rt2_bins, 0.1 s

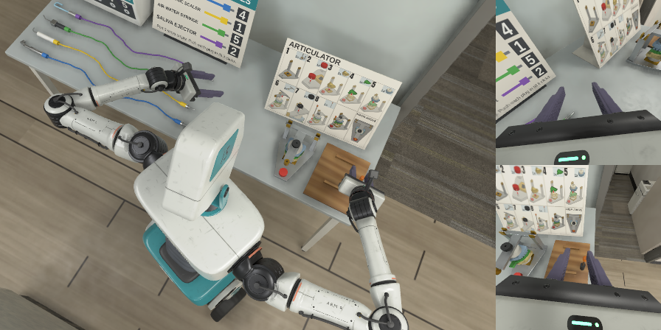R 534 -208 185, 64 32 -70, 36 -93 -9, 42. L 416 384 127, 73 -22 -64, -29 -96 0, 68. Base. Camera -90 -255 1426, 28 24 -93, 74 -67 5

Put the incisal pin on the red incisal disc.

0 130 123 125 126 123 139 172 128 128 128 128 128 128 119 128 128 128
